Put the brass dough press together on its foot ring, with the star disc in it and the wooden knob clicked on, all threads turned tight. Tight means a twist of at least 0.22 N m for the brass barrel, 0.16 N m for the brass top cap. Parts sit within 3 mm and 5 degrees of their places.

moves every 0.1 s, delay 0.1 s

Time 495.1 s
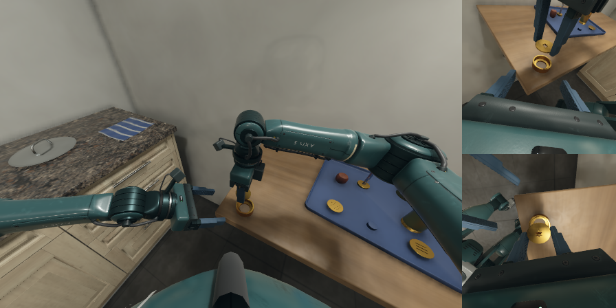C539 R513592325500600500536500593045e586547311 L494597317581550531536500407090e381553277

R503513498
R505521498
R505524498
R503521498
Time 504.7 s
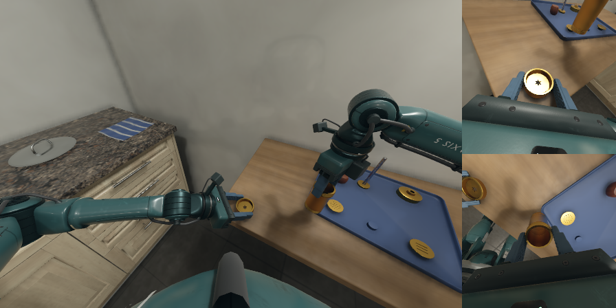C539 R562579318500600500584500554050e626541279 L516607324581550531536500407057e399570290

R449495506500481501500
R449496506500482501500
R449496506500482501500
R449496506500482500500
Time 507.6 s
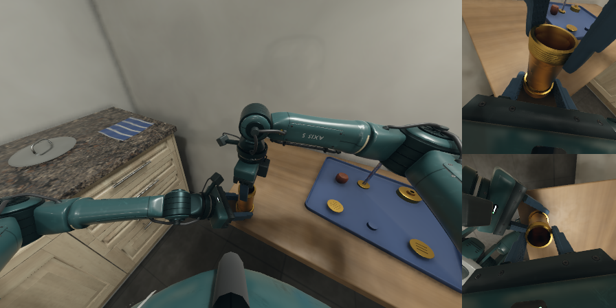C539 R515588324500600499537501593050e589541310 L516607324581550531536500407057e399570290

R500503500
R500503500 L500500500
hold
hold
R500503500499522499504
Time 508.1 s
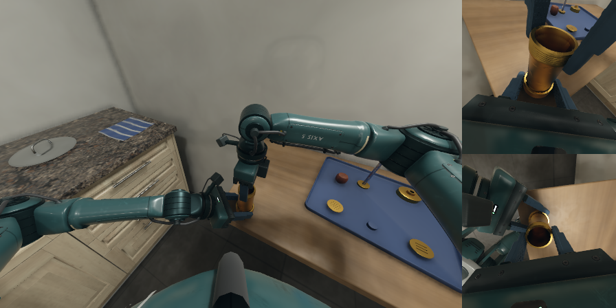C539 R515588324500600500537500593050e589542310 L516607324581550531536500407057e399570291

R500503500499544499500
R500503500499554499500
R500503500499554500500
R500503500499555500500
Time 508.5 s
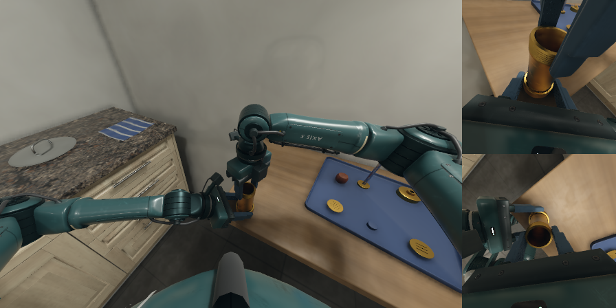C539 R515588324501600500582499557051e588542310 L516607324581550531536500407057e399570291

R500503500500555500500
R500503500500555500500
R499503500499555500500
R499503500499555500500
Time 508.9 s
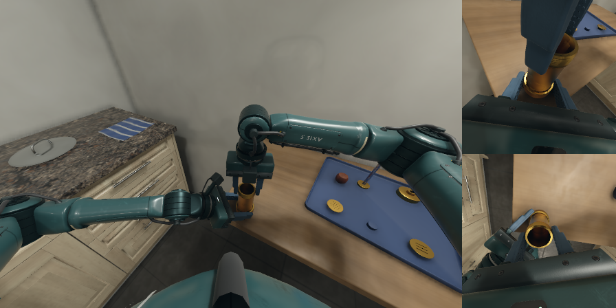C539 R515588324501600500598499482051e588542310 L516607324581550531536501407057e399570291

R499503501499555500500
R500503501500556500500
R500503501500556500500
R500503501500555500500e500498500
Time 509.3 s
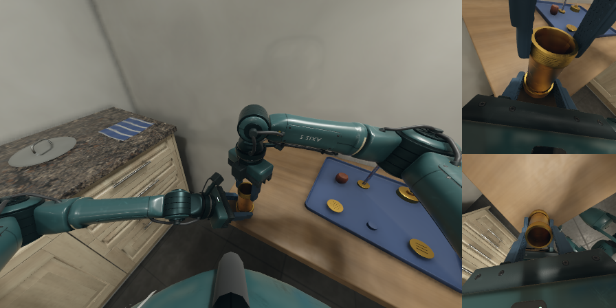C539 R515588324501600500556499417051e588543310 L516607324581550531536500407057e399570291

R500502501500555499500
R500502501499555499500
R500503501499555500500
R500503501500555500500
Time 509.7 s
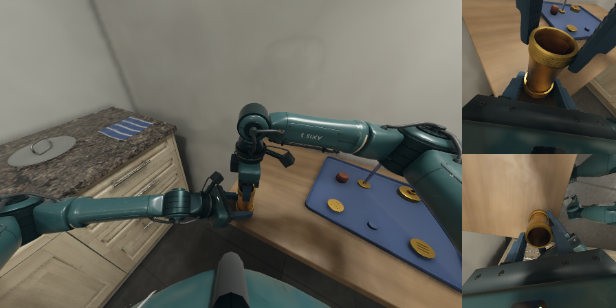C539 R515588324501600499481500402051e588541310 L516606324581550531536500407057e399569291

R500503501500555499500
R500503502499555499500
R500502502499555500500
R501502501500556500500
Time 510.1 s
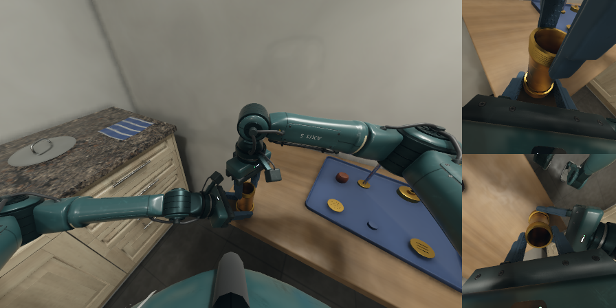C539 R515588324501600500417500444051e588542310 L516606324581550531536499407057e399569291

R500502501500556500500
R500502501499555500500
R500502501499555500500
R501502501500555500500
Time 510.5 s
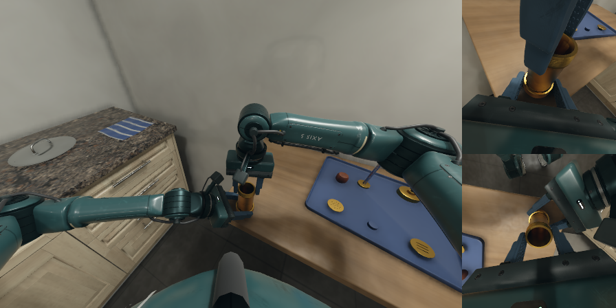C539 R515588324501600500402501519051e588542310 L516606324581550531536500407057e399569291

R501502501500556499500
R501501501499556499500
R501501501499553500500
R501501501500538500500
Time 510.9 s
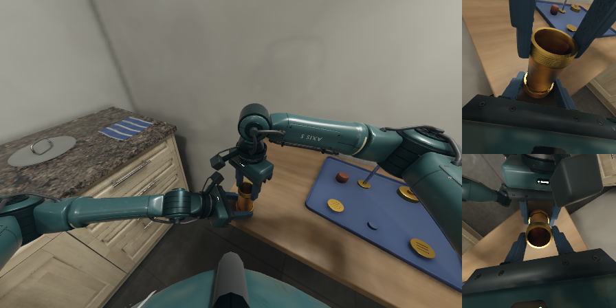C539 R515588324500600499445501583051e588543310 L516606324581550531536500407057e399569291

R501501501500523500500
R500501501500515499500
R500501501500514499500
R500501501500513500500
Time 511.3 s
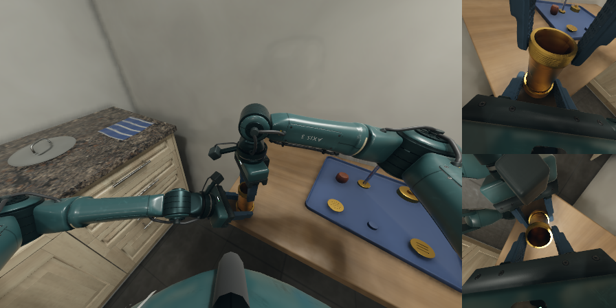C539 R515588324500600499475501597051e588543310 L516606324581550531536500407057e399569291

R501501501500513500500
R500501500500513500500
R499501500500512500500e492535498
R500502500500510500510e489554495
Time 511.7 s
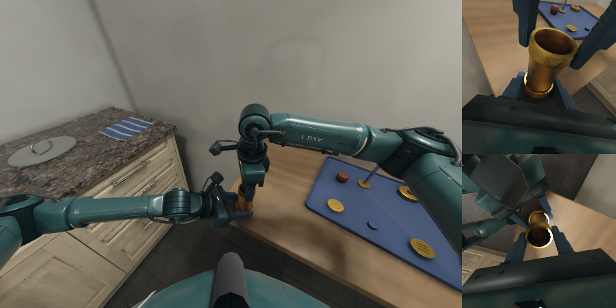C539 R515588324500600500494500600051e588543310 L516606324581550531536500407057e399569291

R501502501500507500508
R501502500
hold
R500500499500492500500e501494501
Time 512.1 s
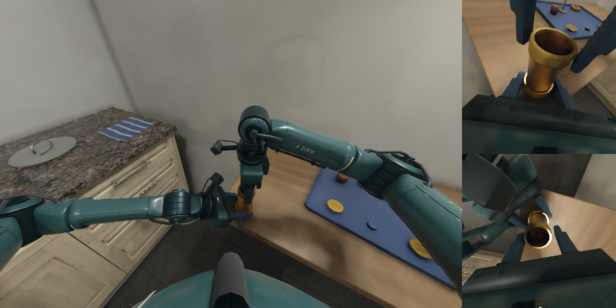C539 R515589324500600500502500600059e585557309 L516607324581550531536500407057e399570290

R500500500500480500500e506482502
R500500500500465501500e508468503
R500499501500453501500e508471502
R500499501500445501500
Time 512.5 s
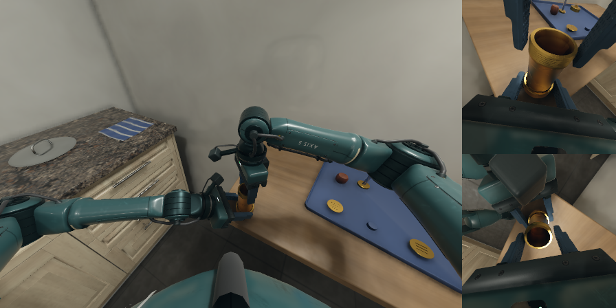C539 R515589324500600500466500594059e587550310 L516607324581550531536500407057e399570290

R500500500500443501500
R500501500501442500500
R500500500501442501500
R499500500500442501500
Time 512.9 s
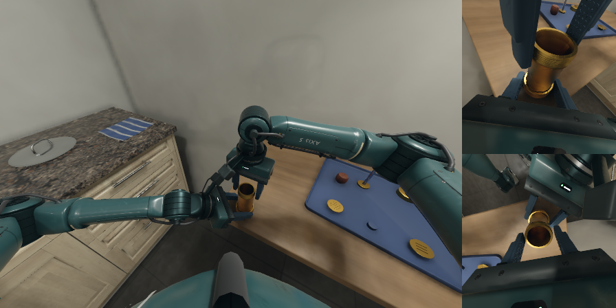C539 R515589324501600500408501538059e588546310 L516607324581550531536500407057e399570290

R499500500500443501500
R499500500501443501500
R500500500501442501500
R500500500501442501500
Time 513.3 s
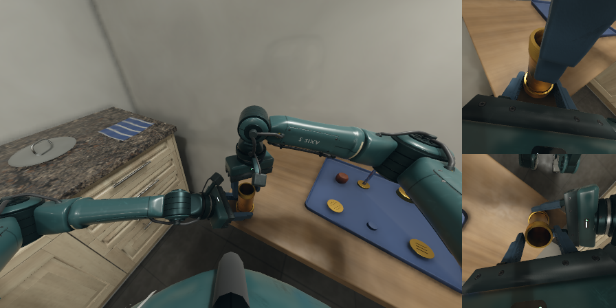C539 R515589324500600499410500457059e588546310 L516607324581550531536500407057e399570290

R500500500501443501500
R500499500501443500500
R500499499500442500500
R499500499500442500500
